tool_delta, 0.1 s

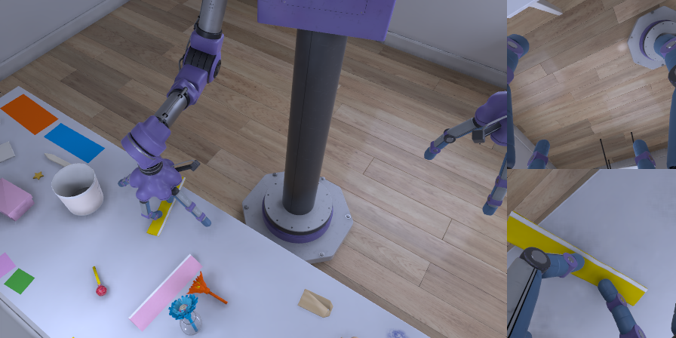R -263 1012 651, 0 100 0, -46 0 -89, 34, tips 0 -27 179, 146 0 158, 0 27 179, -146 0 158. L 474 677 535, 0 100 0, -97 0 26, 195, tips 0 110 179, 110 0 179, 0 -110 179, -110 0 179. Camera 1770, 0 79 61, 100 1 0

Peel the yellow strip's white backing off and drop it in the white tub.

R511507501500500480499t500501500i499500500m500500500r500500500 L500500500
